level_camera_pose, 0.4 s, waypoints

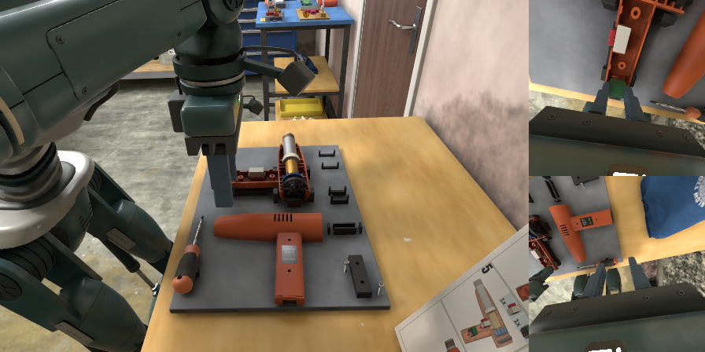R -55 243 336, 0 100 0, -1 0 -100, 41. L -110 424 648, 1 100 1, 0 1 -100, 26. Base. Camera 497, -2 57 82, 100 4 0
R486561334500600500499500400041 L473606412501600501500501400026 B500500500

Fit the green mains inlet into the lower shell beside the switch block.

L473607412502600501500501400015
